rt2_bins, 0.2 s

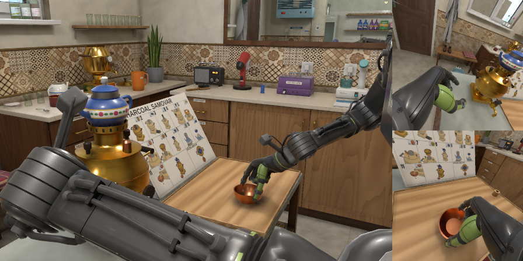R 404 -282 804, 38 25 -89, 56 -83 1, 57, tips 15 -3 125, 15 93 126, 7 44 72, -10 40 64, -21 39 58. L 592 295 1035, 7 -81 -58, -100 -9 0, 24, tips 15 -20 124, 15 -74 125, 7 -44 74, -10 -40 66, -22 -39 59. Base. Camera 250 688 1279, 30 -91 -28, -95 -32 0

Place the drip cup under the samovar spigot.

0 128 128 128 128 128 128 145 128 130 127 128 127 127 128 128 125 128 128 125 128 128 126 128 128 128 128 128 128 190 128 128 128 128 128 128 128 128 128 128 128 128 128 128 128 128 128 128
